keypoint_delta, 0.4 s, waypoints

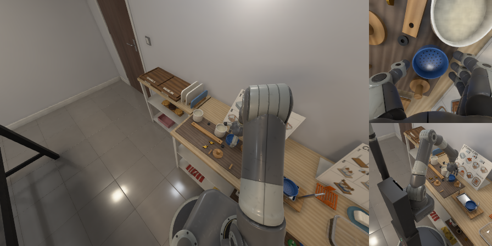R 358 785 468, 0 100 0, 38 0 93, 103, tips 0 -64 176, 30 62 178, 0 62 178, -30 63 178. Base. Camera 835, 0 79 61, 100 0 0

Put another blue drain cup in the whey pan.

R500503500501501505498500496t500500500i500501500m500500500r500500500 B500500500
